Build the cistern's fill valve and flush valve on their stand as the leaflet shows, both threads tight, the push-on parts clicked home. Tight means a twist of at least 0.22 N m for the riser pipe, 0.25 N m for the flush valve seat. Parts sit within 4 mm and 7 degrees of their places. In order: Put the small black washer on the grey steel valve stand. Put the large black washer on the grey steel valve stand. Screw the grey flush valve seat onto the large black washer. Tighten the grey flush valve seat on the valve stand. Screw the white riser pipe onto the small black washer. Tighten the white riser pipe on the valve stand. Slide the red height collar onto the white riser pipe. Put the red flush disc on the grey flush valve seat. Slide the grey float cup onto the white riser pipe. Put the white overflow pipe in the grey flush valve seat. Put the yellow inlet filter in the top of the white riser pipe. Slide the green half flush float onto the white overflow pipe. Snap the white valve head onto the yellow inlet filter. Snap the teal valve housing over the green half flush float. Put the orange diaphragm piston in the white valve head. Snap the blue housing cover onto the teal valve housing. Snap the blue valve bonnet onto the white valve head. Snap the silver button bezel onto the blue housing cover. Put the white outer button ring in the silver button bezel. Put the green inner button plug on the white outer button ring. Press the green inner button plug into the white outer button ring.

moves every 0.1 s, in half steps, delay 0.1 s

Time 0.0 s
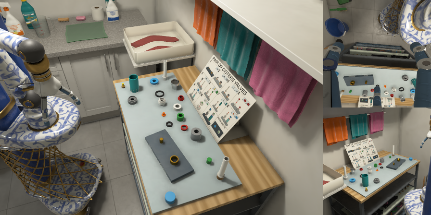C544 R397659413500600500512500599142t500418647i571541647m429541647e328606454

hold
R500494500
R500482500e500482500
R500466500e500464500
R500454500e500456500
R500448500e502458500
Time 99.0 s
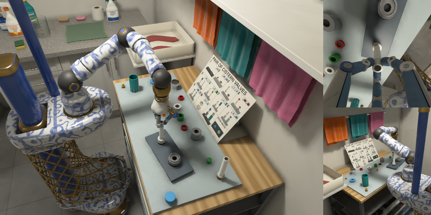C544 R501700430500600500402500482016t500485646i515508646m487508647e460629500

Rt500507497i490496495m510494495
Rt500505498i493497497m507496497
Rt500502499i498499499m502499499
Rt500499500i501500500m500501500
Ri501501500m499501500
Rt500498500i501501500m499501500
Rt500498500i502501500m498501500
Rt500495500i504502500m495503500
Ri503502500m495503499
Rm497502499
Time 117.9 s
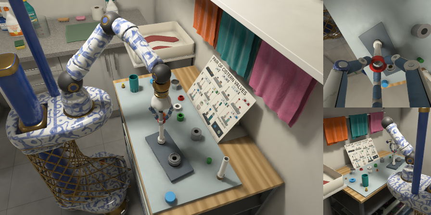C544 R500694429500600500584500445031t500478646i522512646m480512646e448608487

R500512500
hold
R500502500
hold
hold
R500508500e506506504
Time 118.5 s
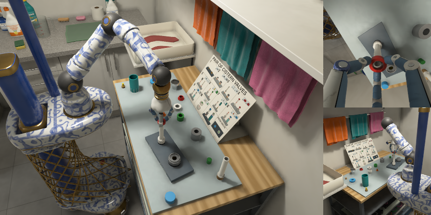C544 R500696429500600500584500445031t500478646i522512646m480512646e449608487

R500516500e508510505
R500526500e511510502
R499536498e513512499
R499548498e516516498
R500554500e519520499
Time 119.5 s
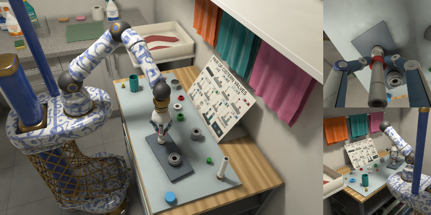C544 R500717429500600500584500445031t500478646i522512646m480512646e457617487

R500512500t500507497i489494495m509495496
R498506501t500502499i496498499m503498499
Rt500499500i501500500m499500500
Rt500499500i501501500m499501500
Rt500499500i501501500m499501500
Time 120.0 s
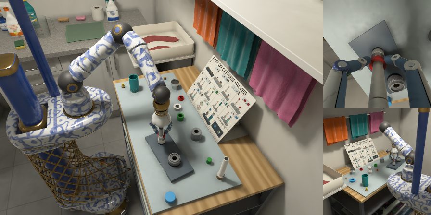C544 R500720429500600500584500445034t500476646i523513646m479512646e458618486

Rt500498500i502501500m498501500
Rt500495500i504502500m496503500
Rt500495500
Ri501501500m497502500
Rt500498500
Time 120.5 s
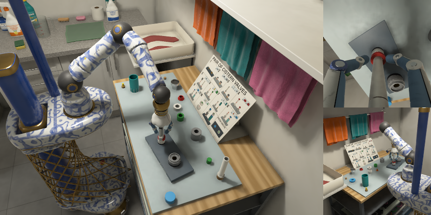C544 R500719429500600500584500445043t500471646i527515646m475515647e458618486

hold
hold
R500474500t500497500i502501500m497501500
R500448500
R500428500i502501500m498501500
R502416499e472470506
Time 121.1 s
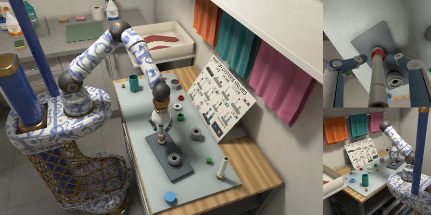C544 R500712429500600500584500445049t500467646i528516646m472516647e453613487

R500414500e472472506
R501418504t500502500i498499500m503499500e473474502
R505434513500498500500t500501500i497498499m503498499e476480505
R511450530500496500500t500505499i492496498m508496498e479486512
R523464562501490502500t500500501i499500500m501500500e479492525
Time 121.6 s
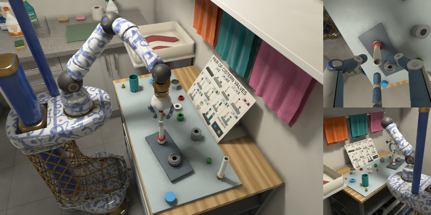C544 R501691431500600500584500446045t500468646i526515646m474515646e446606489

R531476589501486502500t500504499i496498499m505497499e479498536
R536492600500484500500t500500501i503501501m497501501e483504541
R536504602500482500500e489510538
R536514602502480499500m497502501e494516536
R536522600502478499500
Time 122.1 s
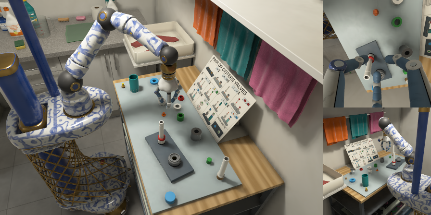C544 R510688456500600499591500459042t500470647i525514646m475514646e442608499

R535532598500476500500
R533538594502478499500
R533546592502478499500
R532550591502476499500
R531556587502478499500e516542532
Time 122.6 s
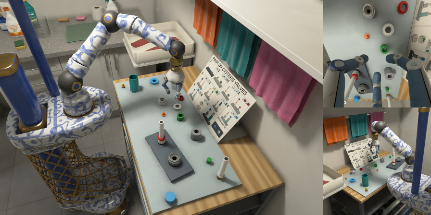C544 R519698483499600500598500480043t500470647i526515646m474515646e445616508

R529560583502480499500e519550533
R529566581499480498500e519550527
R528570579501482497500e520552525
R526570574502484499500
R524568568502486499500
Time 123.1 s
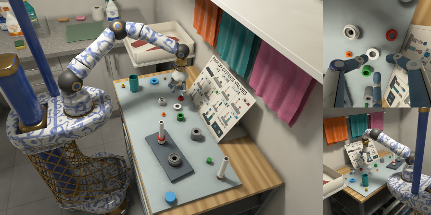C544 R527716506499600500600501498043t500470647i526515646m474515646e451631515

R519556551
R513540534
R508526521
R507514512
R504506505
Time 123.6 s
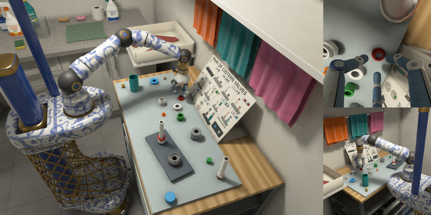C544 R531728517499600500600501503043t500470647i526515646m474515646e454640517

hold
hold
hold
R499514498
R497528499
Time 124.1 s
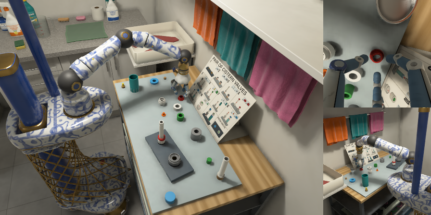C544 R531729517500600500600500503043t500470647i526515646m474515646e454641517

R498530501
R500526500
R500518500
R500512500
hold
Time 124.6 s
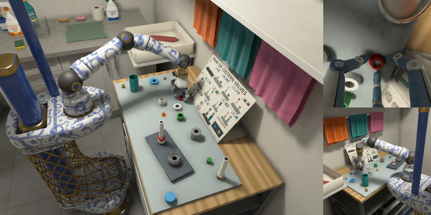C544 R531736517500600500600500503043t500470647i526515646m474515646e455644517

hold
Rt500503500i498499500m502499500
Rt500506500i496498500m504498500
Rm504497500
Rt500506500i496498500m504497500
Rt500506500i496498500m504497500
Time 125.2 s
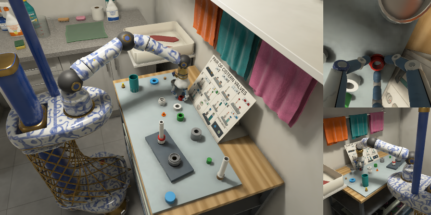C544 R531736517500600500600500503033t500477647i522513646m478512647e455644517

Rt500506500i496498500m504498500
Rt500506500i496498500m504498500
Rt500501500i500499500m501500500
Rt500504497i495497497m506496497
Rt500508495i489494494m511493494
